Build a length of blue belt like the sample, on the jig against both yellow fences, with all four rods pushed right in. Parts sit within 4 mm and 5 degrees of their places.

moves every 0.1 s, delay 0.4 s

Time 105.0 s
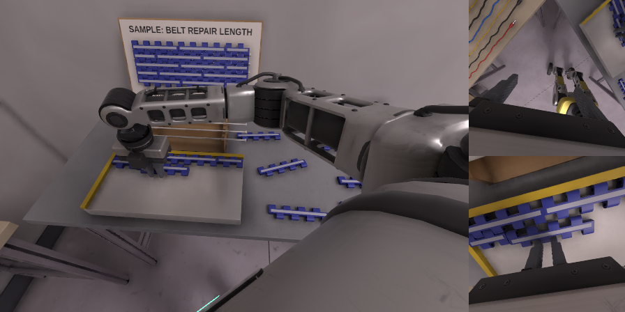C551 R449612319500600499600500492017e521556322 L408532235500600500585500553110e393499168 E468551

R500500502500500500509
hold
hold
R500500500
R500497499
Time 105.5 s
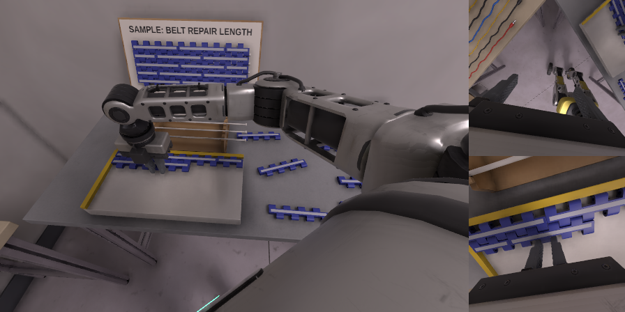C551 R449612322500600499600500493026e521555322 L408532235500600500585500553110e393499168 E468551

R501492498
R507483499500503500500
R517478500500505500500
R534483503500508500500
R548491504500511499500
R553496504500513499500e551500509
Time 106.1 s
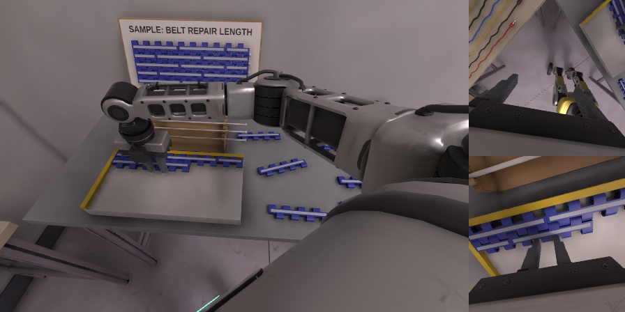C551 R449610322500600499600500492026e523554323 L408532235500600500585500553110e393499168 E468551

R554499504500513500500e554498506
R555501504500513500500
R555500505499513499500
R555500505499512499500
R555501504500512499500
